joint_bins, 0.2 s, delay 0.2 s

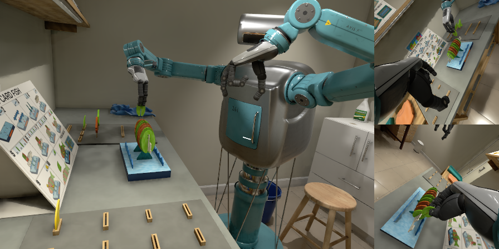R joints 101 39 -74 82 111 -72 -35, 570 -128 215, 1 7 -100, 21 98 7, 0, tips 15 37 125, 24 52 126, 7 52 126. L joints -28 110 69 115 113 -70 6, 451 267 316, 0 -1 -100, -77 64 0, 44, tips 15 -6 121, 15 -87 122, 6 -44 74. Torso joints 226. Base. Camera 903 713 399, -53 -80 -28, -85 52 9

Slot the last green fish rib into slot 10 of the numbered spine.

126 129 128 129 127 130 127 1 128 128 128 128 128 128 128 128 128 128 128 128 128 128 128 128 118 128 128 128 128 128 128 128 128 128 128 128 128 128
